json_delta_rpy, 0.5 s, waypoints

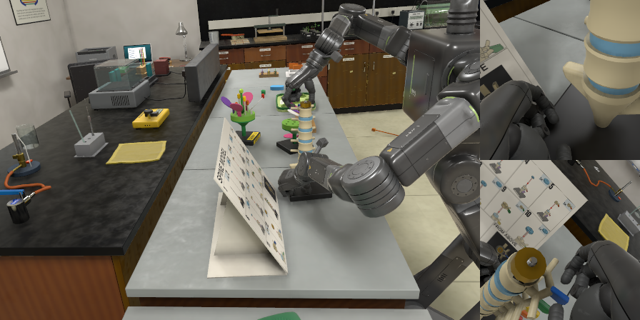R 383 -169 268, 0 0 -100, 96 28 0, 14, tips 17 26 106, 17 68 107, 6 43 74, -10 40 66, -21 39 60. L 391 -69 18, -25 -43 -87, -86 50 0, 15, tips 17 -26 106, 17 -68 107, 6 -43 74, -10 -40 66, -21 -39 59. Base. Camera 443 1063 638, 11 -91 -40, -99 -9 -7

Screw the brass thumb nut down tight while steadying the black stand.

{"right": {"position": {"x": 0.1, "y": -0.3, "z": -1.0}, "grip": 0.07, "thumb": {"thumb_x": 0.0, "thumb_y": 5.0, "thumb_z": 0.0}, "index": {"index_x": 0.0, "index_y": -5.0, "index_z": 0.0}, "middle": {"middle_x": -0.1, "middle_y": 0.4, "middle_z": -0.2}, "ring": {"ring_x": 0.0, "ring_y": -0.3, "ring_z": 0.0}, "little": {"little_x": 0.4, "little_y": 0.3, "little_z": 0.2}}, "left": {"position": {"x": -0.9, "y": 0.2, "z": -3.0}, "rotation": {"roll": 0.1, "pitch": 0.1, "yaw": 0.0}, "grip": 0.15, "thumb": {"thumb_x": -0.4, "thumb_y": 0.3, "thumb_z": 0.5}, "index": {"index_x": -0.1, "index_y": 0.0, "index_z": 0.2}, "middle": {"middle_x": 0.0, "middle_y": 0.0, "middle_z": 0.4}, "ring": {"ring_x": -0.1, "ring_y": 0.1, "ring_z": 0.4}, "little": {"little_x": 0.3, "little_y": 0.0, "little_z": 0.0}}, "base": {"forward": -0.1, "left": 0.0, "turn_left": 0.0}}
